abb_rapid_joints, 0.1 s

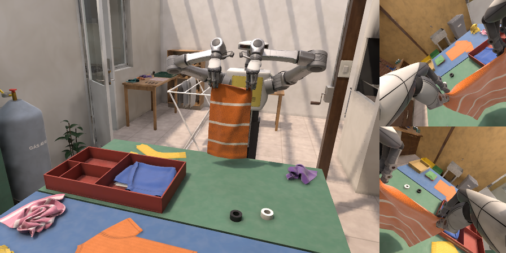R joints 96 61 -53 121 81 -99 79, 595 -136 1305, 0 0 -100, 100 1 0, 0, tips 17 41 135, 26 55 136, 9 55 138, -11 51 132. L joints 111 54 -70 117 84 -91 88, 594 50 1307, 0 0 -100, -100 0 0, 0, tips 17 -39 134, 26 -54 136, 2 -52 135, -11 -50 131. Torso joints 750. Base. Camera 2061 148 1595, -90 -26 -34, -29 96 2
T_ROB_R: MoveAbsJ [95.7,61.4,-53.4,121.2,81.1,-98.7,78.5], vmax, fine, tool0;
T_ROB_R: g_MoveTo 0.0;
T_ROB_R: Set_thumb [16.9,41.3,135.0];
T_ROB_R: Set_index [26.3,54.9,135.7];
T_ROB_R: Set_middle [9.5,55.3,137.6];
T_ROB_R: Set_ring [-11.3,51.2,131.6];
T_ROB_L: MoveAbsJ [110.6,54.3,-70.2,117.3,84.1,-91.1,87.8], vmax, fine, tool0;
T_ROB_L: g_MoveTo 0.0;
T_ROB_L: Set_thumb [16.7,-39.4,134.1];
T_ROB_L: Set_index [25.5,-54.2,135.7];
T_ROB_L: Set_middle [2.3,-52.1,135.3];
T_ROB_L: Set_ring [-11.3,-49.8,131.1];
Set_torso [749.9];
Set_base [0.0,0.0,0.0];

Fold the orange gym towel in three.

T_ROB_R: MoveAbsJ [95.6,61.3,-53.5,121.1,81.1,-98.6,78.4], vmax, fine, tool0;
T_ROB_R: Set_thumb [21.8,77.4,117.3];
T_ROB_R: Set_index [20.2,36.0,126.1];
T_ROB_R: Set_middle [5.0,40.7,129.1];
T_ROB_R: Set_ring [-11.3,51.1,131.6];
T_ROB_L: MoveAbsJ [110.6,54.2,-70.2,117.2,84.1,-91.1,87.7], vmax, fine, tool0;
T_ROB_L: g_MoveTo 0.1;
T_ROB_L: Set_thumb [20.7,-71.4,119.1];
T_ROB_L: Set_index [19.5,-33.2,125.1];
T_ROB_L: Set_middle [5.2,-41.6,129.5];
T_ROB_L: Set_ring [-11.1,-51.4,131.7];
Set_base [-0.2,0.0,0.0];
